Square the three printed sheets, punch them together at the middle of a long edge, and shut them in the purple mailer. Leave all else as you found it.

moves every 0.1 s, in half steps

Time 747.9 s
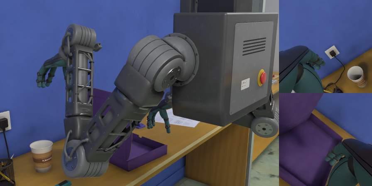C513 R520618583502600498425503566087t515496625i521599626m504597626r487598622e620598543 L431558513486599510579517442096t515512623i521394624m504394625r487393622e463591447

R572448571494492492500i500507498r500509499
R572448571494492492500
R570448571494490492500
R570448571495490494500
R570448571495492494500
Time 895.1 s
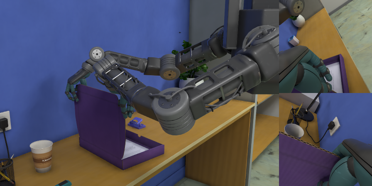C513 R427591612500600500409500459009t515534623i523551625m506565624r490540565e536560633 L488592547500600500450500413001t515460624i524442625m506444625r490460566e522561456

Rt503528488i497487494m500486495r500500497 Lt500497500i500505500m500505500
Rt503522490i496486494r500500497 Li500507500
Rt503522490i495483493m500493498r500500497 Lt501493498i499504499m500504498
Rt504523489i496481491m499492497 Lt502480492i498509496m499510495r500500497
Rt505524489i498480491r500500497 Lt503475489i497512494m499513493
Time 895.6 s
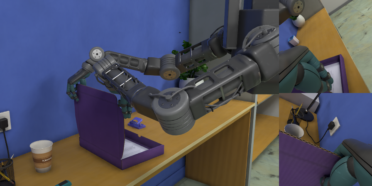C513 R427591612500600500409500459000t514540622i522550625m506555622r490540560e536560633 L488592547500600500450500413000t515456624i523448626m507449625r490460565e522561456

Rt505526488m499492497 Lr500500497
Lt503474487i497512494m497514492r500500497
Rr500501498 Lt502476488i497511494m496512493r500500497
Lr500500497
Lt502482491i497509496m497510495r500499497
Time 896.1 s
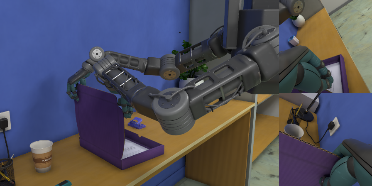C513 R427591612500600500409500459000t514540622i523549625m506555622r490541557e536560633 L488592547500600500450500413000t517453623i524448625m509449625r490460560e522561456

Rt505527487r500501499 Lt501488494i498506498m496506497r500499497
Rt505525488i495482491 Lt500495497i499503499m498503498
Rt502513495i498491496m500497498 Lt500500499i500501500m500499500
Rt500499500i500501500m500501500r500499501 Lt499513502i501491501m500489502r500501504
Rt500498500i500502500m500502500 Lt499526502i501482501m500481502r500501508
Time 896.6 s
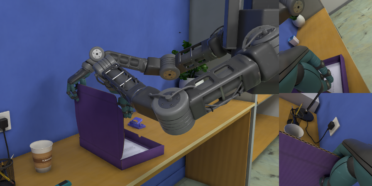C513 R427591612500600500409500459000t515539623i524550625m506555622r490542556e536560633 L488592547500600500450500413000t516454622i525446626m505449625r490459557e522561456

Rt500496500i500505500m500504500 Lt499528501i501482500m500478501r500501508
Rt500488500i500517499m500513501r500499503 Li499486499m501484499
Rt501480501i500521500m500519502r500499505 Lt500508499
Rt501485501i500519500m500513502r500499506 Lt500502500i499497500
Ri500510500r500500505 Li499500500m501500500
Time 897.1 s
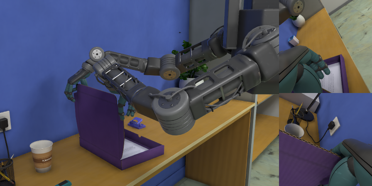C513 R427591612500600500409500459036t515521624i524571625m506573624r490540562e536560633 L488592547500600500450500413043t515482624i525425626m506424626r490460566e522561456

Rt500499501i500503500r500500504 Lt500499500m500501500
Lt500499500
hold
Lt500499501
hold
Rm500501501
hold
R499500503 L500500500501502502500
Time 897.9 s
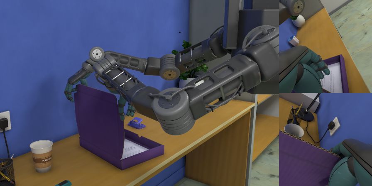C513 R427591612500600500409500459040t515520625i524574625m506574625r490540566e536560633 L488592547500600500450500413040t515481625i524425626m506425626r490460566e522561456

R499500507497502499500 L502500499507504506500
R498498514497504497500 L501498497512508512500
R497498517496504495500 L503498497516510515500
R495498518496504495500 L501498497516512515500
R495498518494504496500 L501500497516512515500
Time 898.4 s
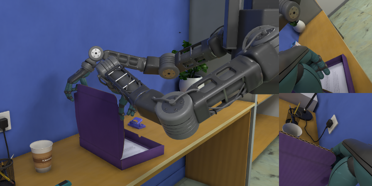C513 R427591614502600497408501461040t515520625i524574625m506575626r490540566e535558633 L488592547492599509445503416040t515481625i524425626m506425626r490460566e524563452

R495498518496504495500 L501500497515510513500
R499500512497504497500 L502500499510506508500
hold
R501500502
hold
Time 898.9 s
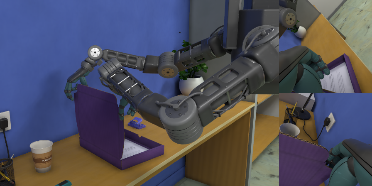C513 R426591617504600494407502463040t515520625i524574625m506575626r490540566e534557632 L488592547486597518440506420040t515481625i524425626m506425626r490460566e526565449

hold
hold
R497502499501498502500 L493500503
R496502500503496501500 L487500506499498498500
R493502499 L482502508499496498500
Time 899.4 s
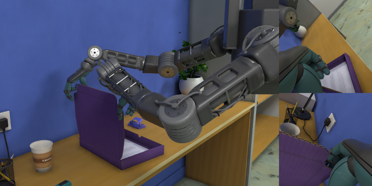C513 R425591617504600495408502462040t515520625i524574625m506575626r490540566e534557632 L486592548486598517441506419040t515481625i524425626m506425626r490460566e525564450

R493502499501496502500 L482502508497496499500
R495504498501496502500 L482502508497496499500
R496504500 L484500507499496498500
R496502500500498500500 L489502505
R497500499
